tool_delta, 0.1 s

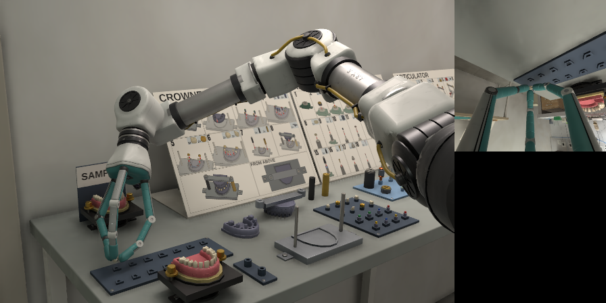R -188 380 768, -5 74 -67, 84 -33 -43, 5, tips 0 -9 199, 10 7 200, -5 3 199. Base. Camera 417, 0 25 97, 100 -1 0

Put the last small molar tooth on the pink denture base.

R499500498499502506495t500502499i496496498m502499499 B500500500
